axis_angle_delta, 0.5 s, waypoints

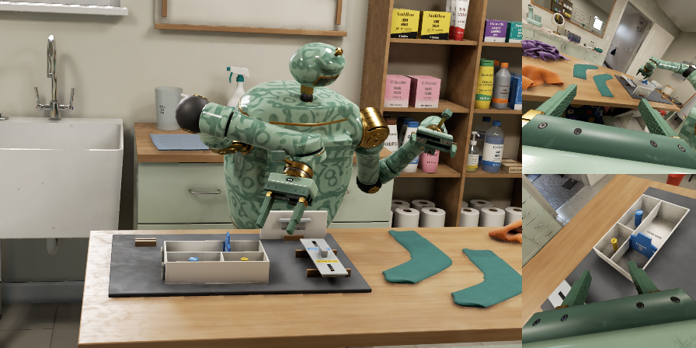R 617 -322 112, 41 -57 -71, -83 -56 -3, 66. L 284 367 179, 79 -61 -7, -59 -79 19, 110. Base. Camera 2038 -1063 652, -87 43 -26, 43 90 5

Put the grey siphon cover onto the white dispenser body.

right position: 2.3 9.3 -0.9; rotation: 0.10 0.05 -0.99 33.4
left position: 0.0 0.0 0.0; rotation: -0.31 -0.47 -0.83 0.1
base: 0.0 0.0 0.0
